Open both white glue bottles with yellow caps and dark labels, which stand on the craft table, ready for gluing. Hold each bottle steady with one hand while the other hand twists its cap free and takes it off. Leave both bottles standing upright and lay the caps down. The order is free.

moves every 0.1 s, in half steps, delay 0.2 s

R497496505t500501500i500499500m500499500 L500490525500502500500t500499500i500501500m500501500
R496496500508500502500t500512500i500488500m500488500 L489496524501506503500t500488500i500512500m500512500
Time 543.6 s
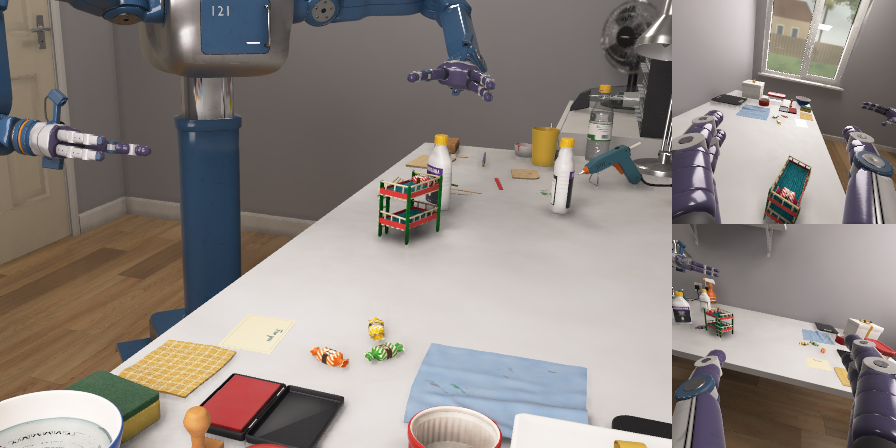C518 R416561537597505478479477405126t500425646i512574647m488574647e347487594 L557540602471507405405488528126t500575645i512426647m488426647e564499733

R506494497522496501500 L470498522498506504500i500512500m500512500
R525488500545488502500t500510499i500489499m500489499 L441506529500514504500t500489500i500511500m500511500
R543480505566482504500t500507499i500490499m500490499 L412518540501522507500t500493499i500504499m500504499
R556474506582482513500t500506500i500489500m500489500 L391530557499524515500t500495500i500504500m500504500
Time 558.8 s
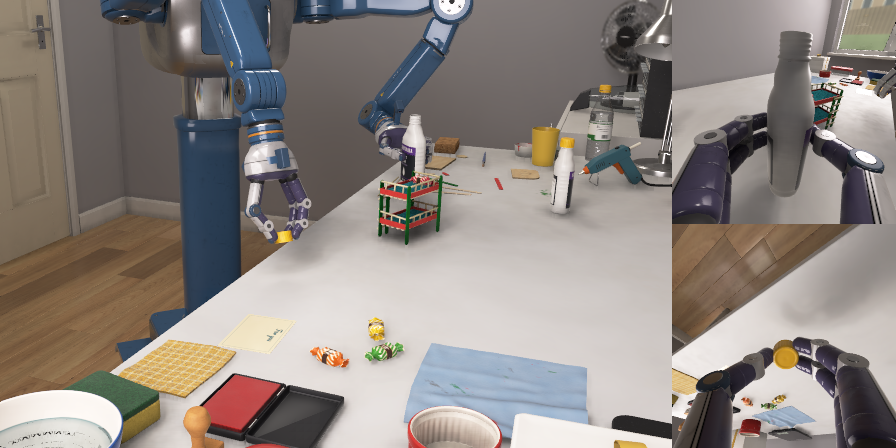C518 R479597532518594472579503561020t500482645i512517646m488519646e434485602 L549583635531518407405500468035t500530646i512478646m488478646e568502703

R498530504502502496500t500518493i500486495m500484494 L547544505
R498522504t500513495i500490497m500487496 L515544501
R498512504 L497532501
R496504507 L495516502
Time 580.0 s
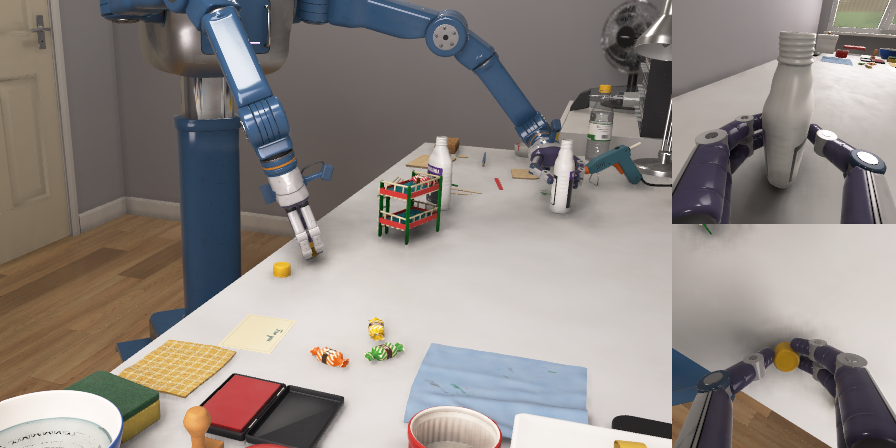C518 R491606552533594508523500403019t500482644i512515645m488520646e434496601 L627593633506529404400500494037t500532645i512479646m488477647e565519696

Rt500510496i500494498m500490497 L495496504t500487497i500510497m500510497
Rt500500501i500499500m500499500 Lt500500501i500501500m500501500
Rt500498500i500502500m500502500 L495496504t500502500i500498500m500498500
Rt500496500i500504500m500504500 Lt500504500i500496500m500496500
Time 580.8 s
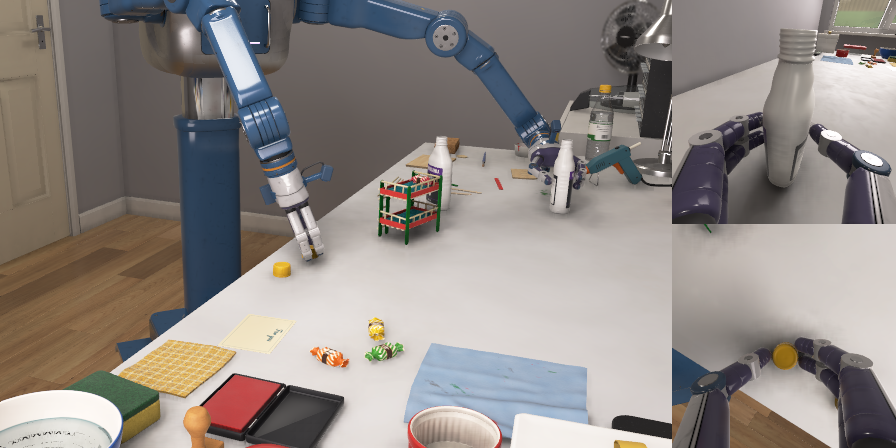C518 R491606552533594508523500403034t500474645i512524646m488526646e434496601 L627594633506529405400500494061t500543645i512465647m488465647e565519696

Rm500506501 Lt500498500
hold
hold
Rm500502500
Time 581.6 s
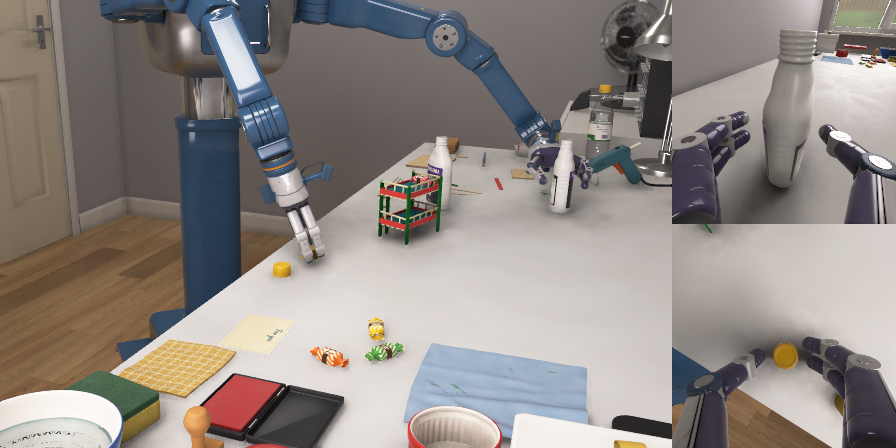C518 R491606552533594508523500403042t500471646i512528647m488532646e434496601 L627594633506529405400500494077t500548645i512454647m488454647e565519696

R497492510 L494492506
R495486509m500499500 L493488512500500500500
R490460506m500498500 L495478529
R480424503m500496500 L495464550
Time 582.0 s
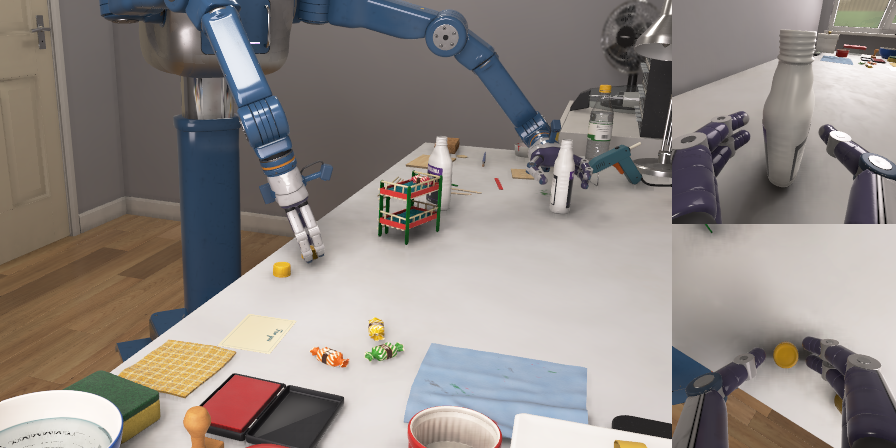C518 R490605552533594508523500403042t500471646i512528647m488532647e434495601 L627593634506529404400500494077t500548645i512454647m488454647e565518696

R476390503 L494444570500506500500
R474372502 L493424583500518500500
R479382505 L493408583500528500500
R486412504502500501500m500500499 L494400574500534500500
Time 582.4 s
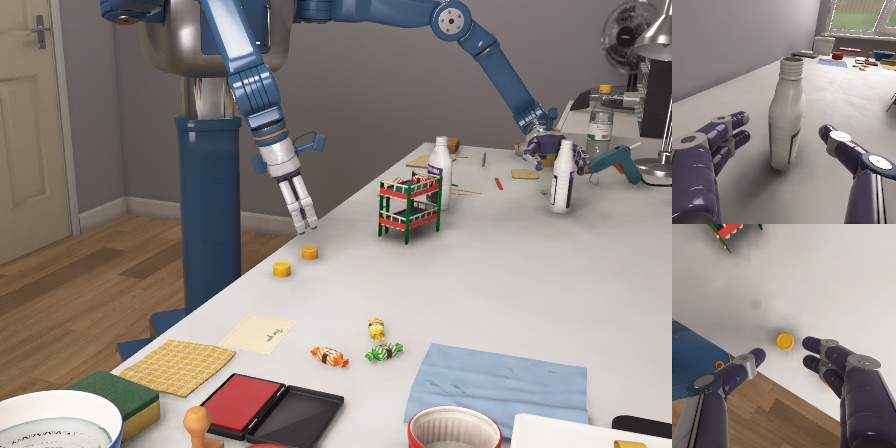C518 R486586551533594508523500403040t500471646i512528647m488528647e432478603 L626584645501528404400500499077t500548645i512454647m488454647e568510708

R494452503 L493412553500530500500
L493432533501522498500
L491456516500512500500
hold
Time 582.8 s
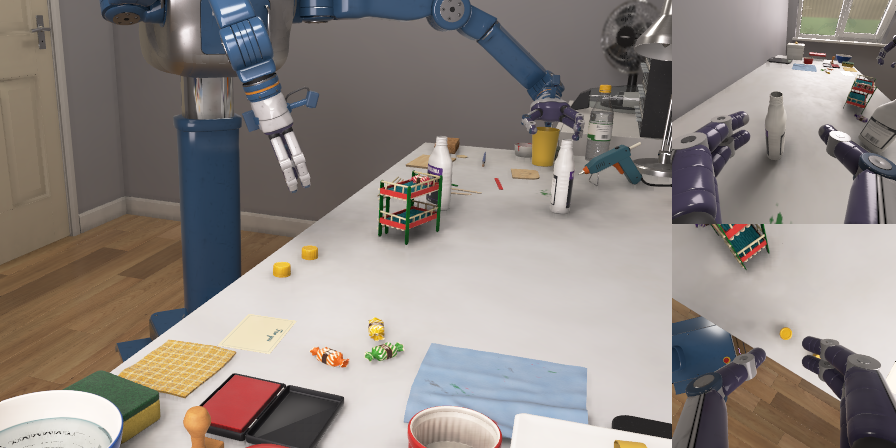C518 R484574550532594508523501403040t500471646i512528647m488528646e430469606 L626568657482529406402500518077t500548645i512454647m488454647e568507716

hold
hold
hold
hold
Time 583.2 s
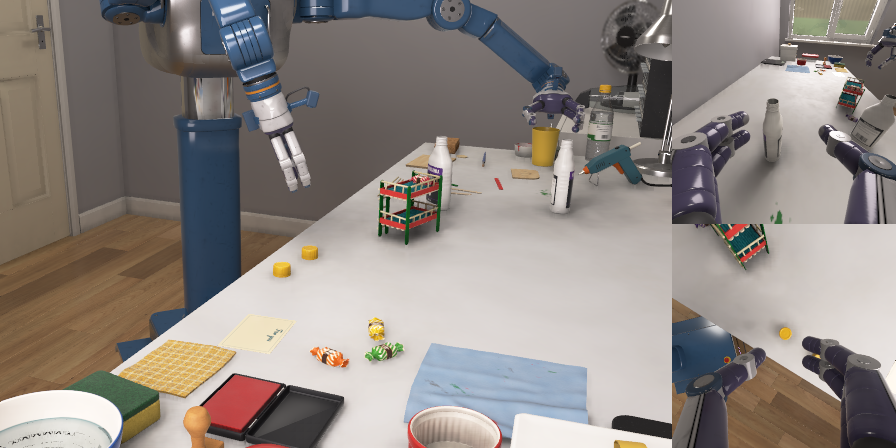C518 R484574550532594508523501403040t500471646i512528647m488528646e430470606 L626566657480528406402500521077t500548645i512454647m488454647e568507716

hold
L490492501
hold
L489492503
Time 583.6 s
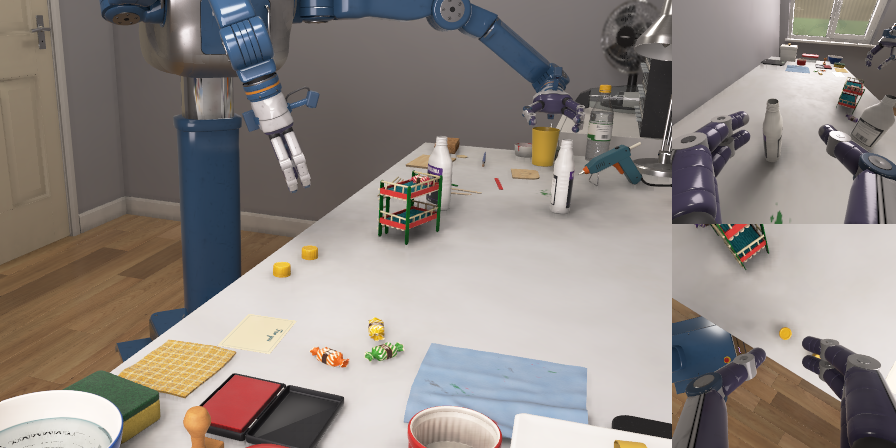C518 R484574550532594508523501403040t500471646i512528647m488528646e430470606 L626566657480528406402500521077t500548645i512454647m488454647e568507716

hold
hold
hold
hold
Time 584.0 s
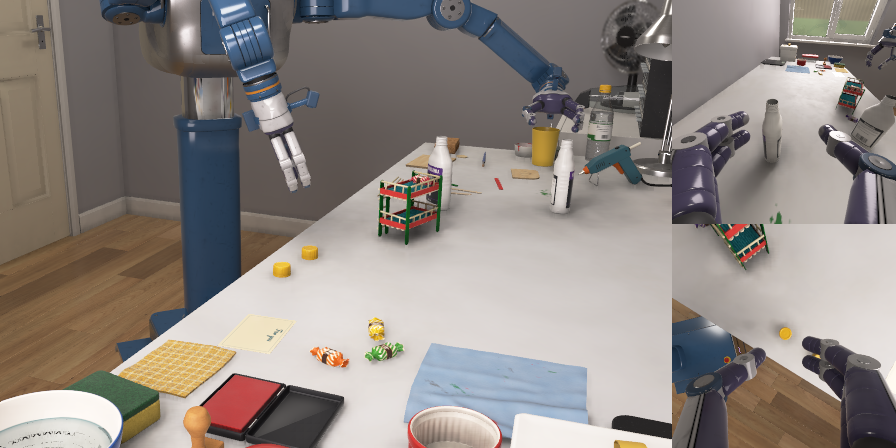C518 R484574550532594508523501403040t500471646i512528647m488528646e430470606 L626566657480528406402500521077t500548645i512454647m488454647e568507716

hold
hold
hold
hold
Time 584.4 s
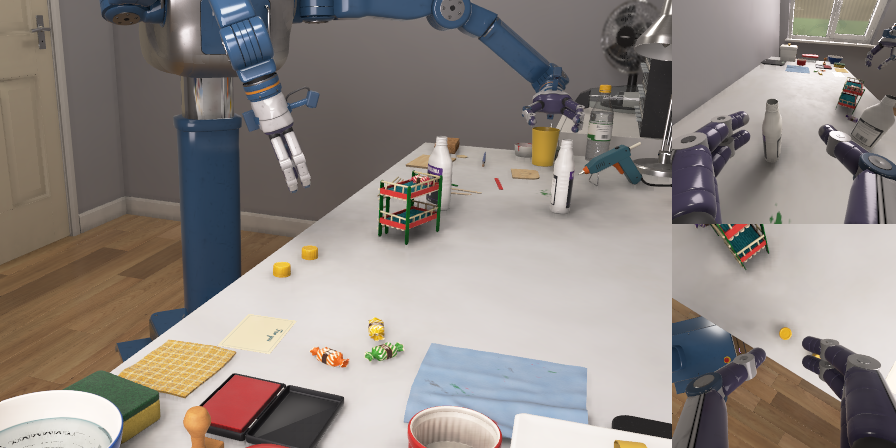C518 R484574550532594508523501403040t500471646i512528647m488528646e430470606 L626566657480528406402500521077t500548645i512454647m488454647e568507716

hold
hold
hold
hold
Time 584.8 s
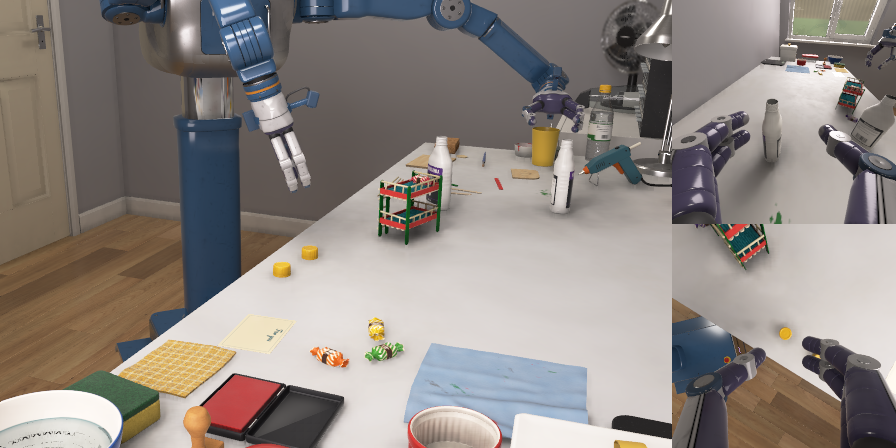C518 R484574550532594508523501403040t500471646i512528647m488528646e430470606 L626566657480528406402500521077t500548645i512454647m488454647e568507716

hold
hold
hold
hold
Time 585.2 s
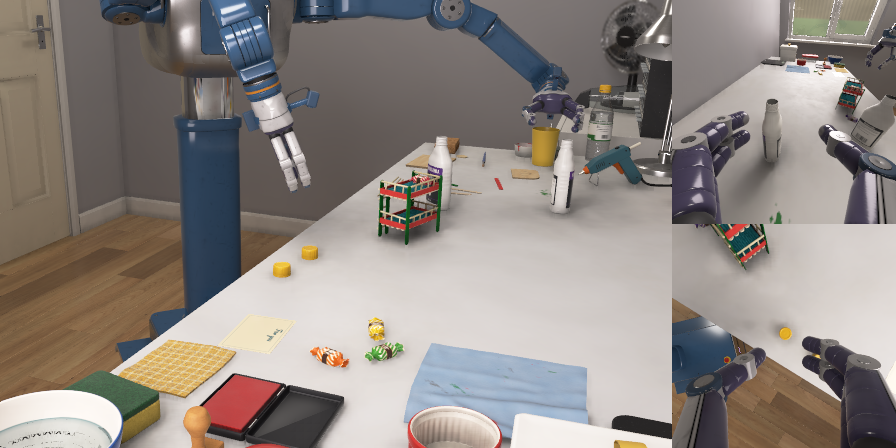C518 R484574550532594508523501403040t500471646i512528647m488528646e430470606 L626566657480528406402500521077t500548645i512454647m488454647e568507716

done
